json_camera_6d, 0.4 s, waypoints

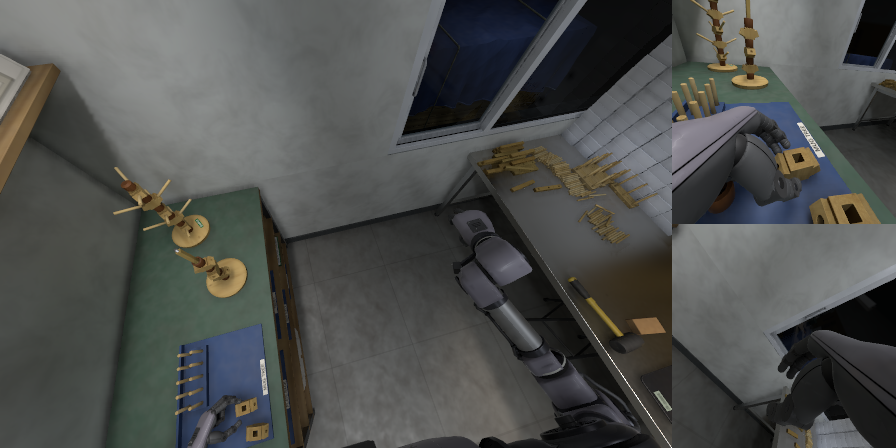R 371 20 675, 34 16 93, -27 -93 26, 43, tips 15 18 124, 23 76 125, 5 76 125, -11 40 66, -27 38 59. L -326 621 738, 64 16 75, 26 88 -40, 42, tips 15 -18 124, 23 -75 125, 5 -75 125, -11 -40 66, -27 -38 59. Base. Camera 985, 0 -44 -90
{"right": {"position": [0.371, 0.020, 0.675], "rotation": [-0.902, 0.336, 0.271, -0.267, -0.927, 0.262], "gripper": 0.043, "thumb": [0.015, 0.018, 0.124], "index": [0.023, 0.076, 0.125], "middle": [0.005, 0.076, 0.125], "ring": [-0.011, 0.040, 0.066], "little": [-0.027, 0.038, 0.059]}, "left": {"position": [-0.326, 0.621, 0.738], "rotation": [0.722, -0.454, -0.522, 0.259, 0.877, -0.405], "gripper": 0.042, "thumb": [0.015, -0.018, 0.124], "index": [0.023, -0.075, 0.125], "middle": [0.005, -0.075, 0.125], "ring": [-0.011, -0.040, 0.066], "little": [-0.027, -0.038, 0.059]}, "base": [0.000, 0.000, 0.000]}

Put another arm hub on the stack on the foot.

{"right": {"position": [0.371, 0.020, 0.675], "rotation": [-0.902, 0.336, 0.271, -0.267, -0.927, 0.262], "gripper": 0.044, "thumb": [0.015, 0.018, 0.124], "index": [0.023, 0.076, 0.125], "middle": [0.005, 0.076, 0.125], "ring": [-0.011, 0.041, 0.065], "little": [-0.027, 0.038, 0.059]}, "left": {"position": [-0.316, 0.624, 0.749], "rotation": [0.723, -0.454, -0.521, 0.259, 0.877, -0.405], "gripper": 0.030, "thumb": [0.015, -0.024, 0.124], "index": [0.023, -0.069, 0.125], "middle": [0.005, -0.068, 0.125], "ring": [-0.012, -0.040, 0.065], "little": [-0.027, -0.038, 0.059]}, "base": [0.000, 0.000, 0.000]}
